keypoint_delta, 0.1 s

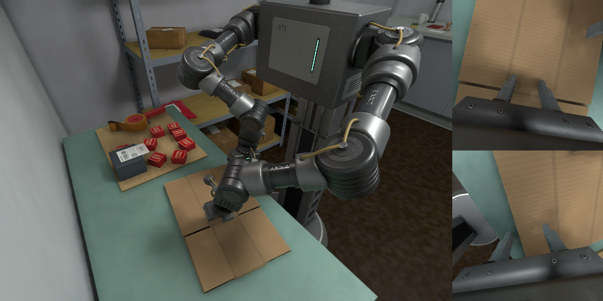R 35 663 672, -22 97 -10, -88 -24 -42, 60. L -36 666 501, -18 90 39, 91 0 42, 45. Base. Camera 695, -1 62 78, 100 2 0

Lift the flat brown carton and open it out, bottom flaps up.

R499501499500500499499500499 L500510501501500499501500499 B500500500
